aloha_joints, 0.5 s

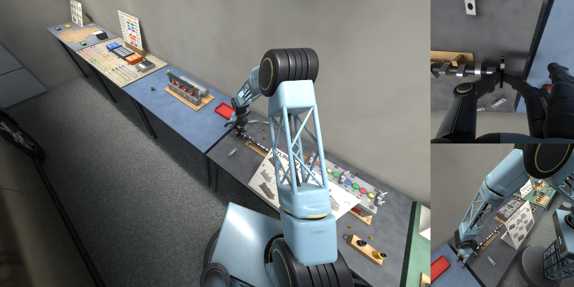R joints -27 52 2 92 -17 30 -27, 743 322 86, 16 -6 -99, 35 94 0, 1, tips 0 -14 175, 30 100 174, 0 10 178, -30 100 174. Torso joints 637. Base. Camera 7 229 938, 54 20 -82, 35 -94 0
[-0.465, 0.911, 0.030, 1.611, -0.300, 0.528, -0.476, 0.01, 0.000, -0.014, 0.175, 0.030, 0.100, 0.174, 0.000, 0.010, 0.178, -0.030, 0.100, 0.174, 0.637, 0.000, 0.000, 0.000]

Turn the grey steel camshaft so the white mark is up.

[-0.221, 1.046, 0.265, 1.340, -0.125, 0.917, -0.749, 0.00, 0.000, -0.002, 0.170, 0.030, 0.095, 0.176, 0.000, -0.010, 0.169, -0.030, 0.097, 0.176, 0.637, 0.000, 0.000, 0.000]
